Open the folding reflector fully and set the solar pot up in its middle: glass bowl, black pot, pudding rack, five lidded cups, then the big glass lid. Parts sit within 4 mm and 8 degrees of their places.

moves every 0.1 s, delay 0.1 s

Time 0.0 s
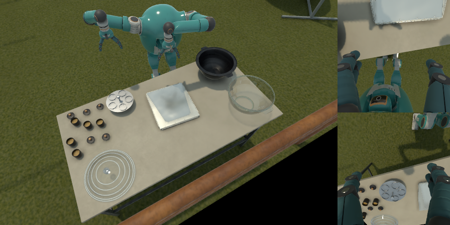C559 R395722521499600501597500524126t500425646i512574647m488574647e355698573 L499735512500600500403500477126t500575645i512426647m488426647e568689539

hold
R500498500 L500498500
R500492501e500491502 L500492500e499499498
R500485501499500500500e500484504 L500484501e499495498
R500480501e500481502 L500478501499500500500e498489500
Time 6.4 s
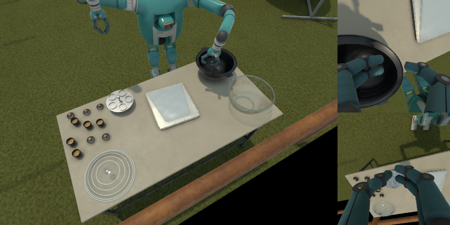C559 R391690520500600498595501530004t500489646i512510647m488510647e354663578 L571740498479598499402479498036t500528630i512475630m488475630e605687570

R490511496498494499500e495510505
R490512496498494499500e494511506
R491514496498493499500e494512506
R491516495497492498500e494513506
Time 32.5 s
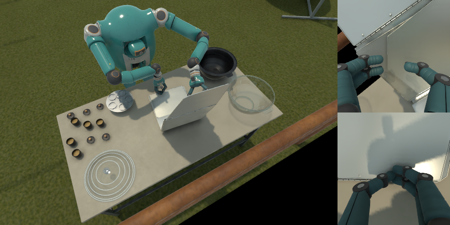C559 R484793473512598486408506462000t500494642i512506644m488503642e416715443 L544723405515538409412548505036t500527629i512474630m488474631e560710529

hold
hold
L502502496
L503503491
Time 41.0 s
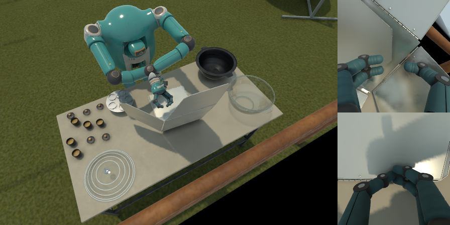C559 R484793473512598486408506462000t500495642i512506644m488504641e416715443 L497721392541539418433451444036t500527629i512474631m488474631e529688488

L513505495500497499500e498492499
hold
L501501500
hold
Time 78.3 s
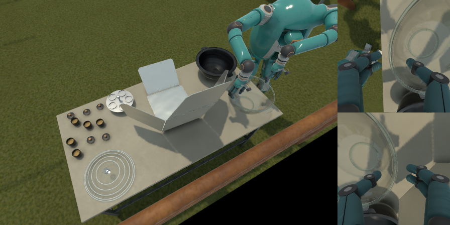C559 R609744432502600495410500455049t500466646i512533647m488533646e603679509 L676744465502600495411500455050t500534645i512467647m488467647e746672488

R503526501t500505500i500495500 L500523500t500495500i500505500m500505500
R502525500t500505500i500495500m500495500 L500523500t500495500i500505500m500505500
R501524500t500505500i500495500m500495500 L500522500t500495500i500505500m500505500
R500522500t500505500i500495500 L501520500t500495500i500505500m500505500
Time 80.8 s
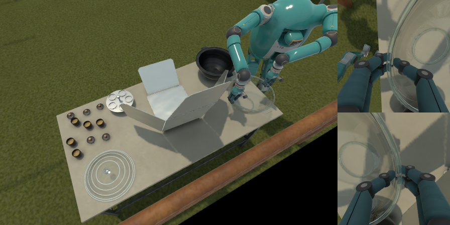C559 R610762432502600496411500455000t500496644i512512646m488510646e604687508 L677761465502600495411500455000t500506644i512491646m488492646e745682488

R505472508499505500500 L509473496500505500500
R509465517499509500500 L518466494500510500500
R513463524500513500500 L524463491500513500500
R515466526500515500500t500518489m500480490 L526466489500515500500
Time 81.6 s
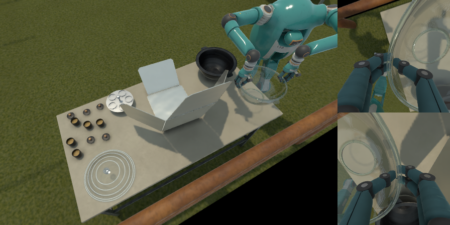C559 R619738449501600495401500488000t500498643i512512647m488512647e595674522 L693737457500600495401500488000t500505644i512491647m488491647e762668483

R521470528500516500500e496483515 L521469487500516500500
R522471529501516500500t500517490e497484514 L520470487500516500500
R523471529501516500500 L519470488500516499500
R522471527500515500500 L517470488500515499500
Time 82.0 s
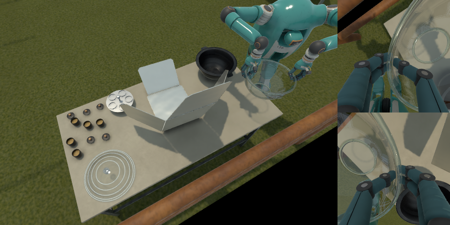C559 R629726461500600495401500512000t500497643i512512647m488511647e593667529 L702725451499600495401499512000t500505644i512491647m488491647e771663482

R518478521501512500500 L513477491500512499500
R512485514501508500500 L509484494500508499500
R506492507 L505491496
R501495502500501501500
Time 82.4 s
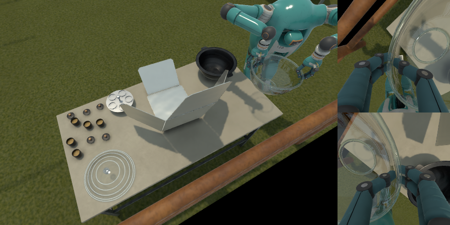C559 R636718469499600495404501528000t500497643i512512647m488511646e592664532 L707717447498600495404500528000t500505644i512491647m488491647e775660483

L501498501500500500500
hold
hold
Lt500482490i500519490 B496498501
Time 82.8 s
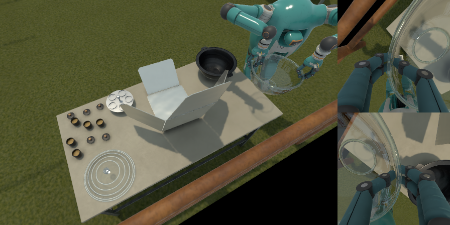C559 R636718469499600495404500528000t500497644i512511647m488511646e592663532 L707717447498600496404499529000t500506644i512491647m488491647e775660483

B490495503
Rt500517491i500481491m500479490 L500497502 B483491504
B476488506
B469484508
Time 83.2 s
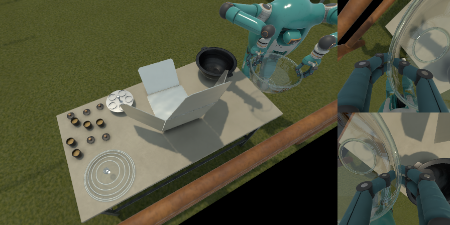C559 R634718474499600495404500527000t500497644i512511647m488511646e590663537 L705717453498600496404499527000t500506644i512492647m488491647e773660490

B462481509
B457478511
B453476512
B449473513
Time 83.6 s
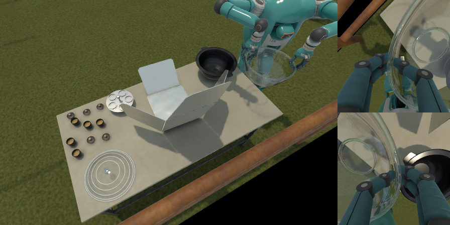C559 R629718488499600495403500524000t500496644i512511647m488510647e584663548 L701717469498600496403499525000t500506644i512492647m488491647e768660505

B445471514
B442469515
B439468516
R499497502 L500496502 B438468516
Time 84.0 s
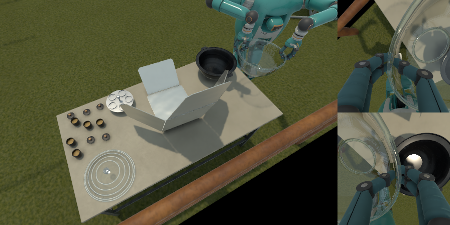C559 R620718509499600495402500520000t500496644i512511647m488510647e573663566 L692717493498600496402499520000t500506644i512492647m488491647e759660531

B438468516
Rm500479489 Lm500520489 B439468516
B440468515
B441469515
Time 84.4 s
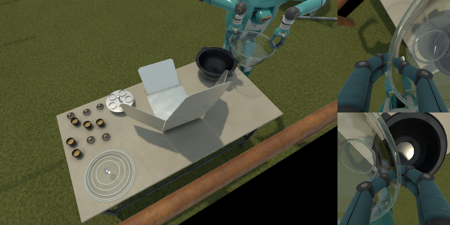C559 R608718534500600495401500514000t500496644i512511647m488510647e556663591 L681717522499600495401499515000t500506644i512492647m488491647e744660567

B443471515
B447473514
B452475512
B456477511
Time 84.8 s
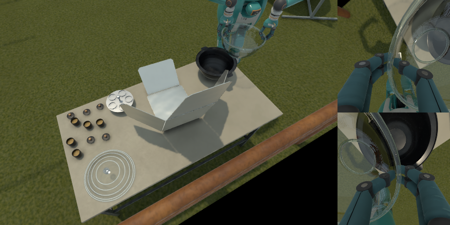C559 R599718551500600495401500511000t500496644i512511647m488510647e546663604 L672717543499600495401499511000t500506644i512492647m488491647e735660587

B462480510
Lt500483491 B468484508
B474487506
B480490505
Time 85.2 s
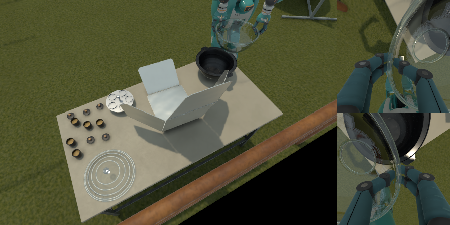C559 R590718565500600495400500508000t500496644i512511647m488510647e535663618 L664717558499600495400500508000t500506644i512492647m488492646e724660607

B487493504
Rt500516491i500481490m500479488
hold
B500499500
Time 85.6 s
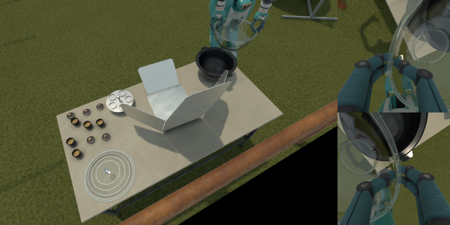C559 R589718568500600495400500507000t500496644i512511647m488510646e533663620 L663717561499600495400500507000t500506644i512492647m488492646e722660611

B500496501
B500494502
B500493502
B500491502
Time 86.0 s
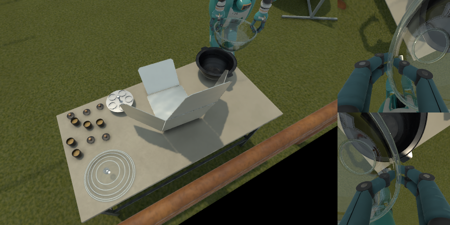C559 R588718567500600495400500506000t500496644i512511647m488510646e532663619 L662717561499600495400499507000t500506644i512492647m488492646e721660611

B501489503
B501488504
B501487504
B502485505
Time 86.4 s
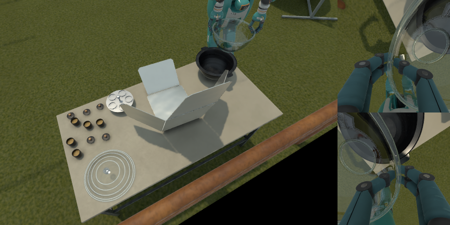C559 R584718565500600495400500506000t500496644i512511647m488510646e528663617 L658717559499600495400499506000t500506644i512492647m488492646e717660610

B502483505
B502482505
B502480506
B502479507
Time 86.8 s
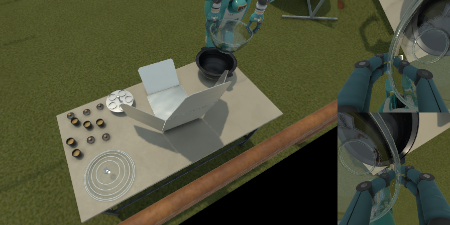C559 R579718561500600495400500504000t500496644i512511647m488510646e522664613 L653717557499600495400499505000t500506644i512492647m488492646e712660609

B502478507
B502477507
B502475507
B502474508
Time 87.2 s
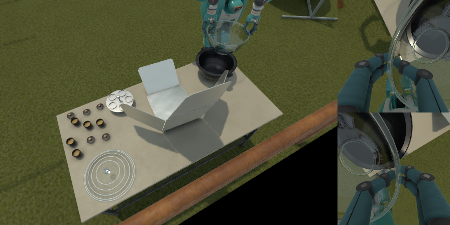C559 R572718557500600495400500502000t500496644i512511647m488510646e514663607 L646717554499600495400499502000t500506644i512492647m488492646e704660607

B503472509
Rt500516492m500478487 B503471509
B503470509
B503469509
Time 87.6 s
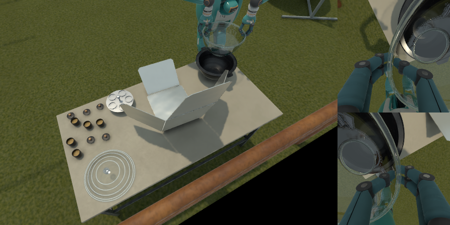C559 R564718551500600495400500499000t500496644i512511647m488510646e505663600 L638717551499600495400499500000t500506644i512492647m488492646e694660605

B503468510
B503467510
B503466510
Li500520489m500521488 B504465510
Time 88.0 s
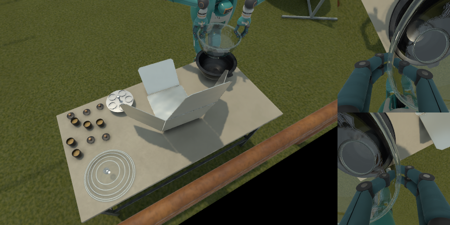C559 R554718544500600495400500496000t500496644i512511646m488510646e494663592 L628717546500600495400499497000t500506644i512492647m488492646e683660602

B504464511
B504463511
B504463512
B504463512
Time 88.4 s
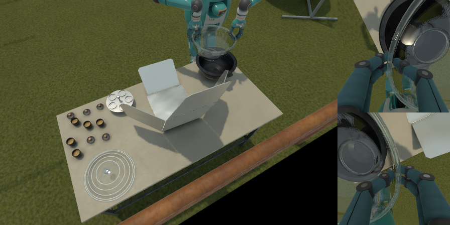C559 R542718535501600495400500492000t500496644i512511646m488510646e479664579 L616717540500600495400499493000t500506644i512492646m488492646e667660598

B503462512
B503461511
B504460512
B504460512
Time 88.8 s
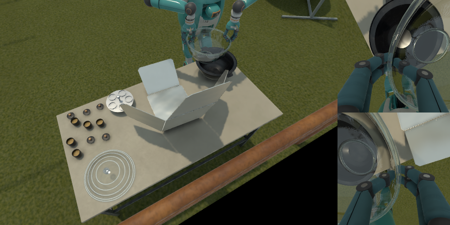C559 R533718528501600495401500489000t500496644i512511646m488510646e470664571 L606717535500600495401499490000t500506644i512492646m488492646e658660594

B504460512
B504460512
B504460512
Lt500484492m500521489 B504460512
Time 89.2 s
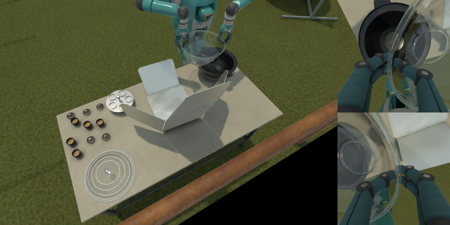C559 R521718518501600495401500485000t500496644i512511646m488510646e457664559 L595717527500600495401499486000t500506644i512492646m488492646e644660589

B504460512
B504460513
B504460513
Rt500515493i500481490 B504459512
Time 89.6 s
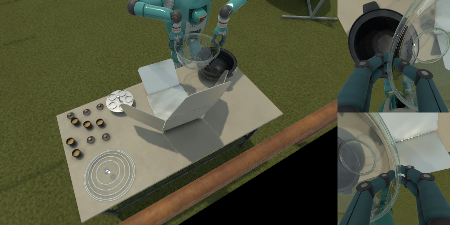C559 R510718506501600495402500481000t500496644i512511646m488510646e442664543 L583717519500600495402499482000t500506644i512492646m488492646e627660582

B504460512
B504460512
B504461512
B504461512
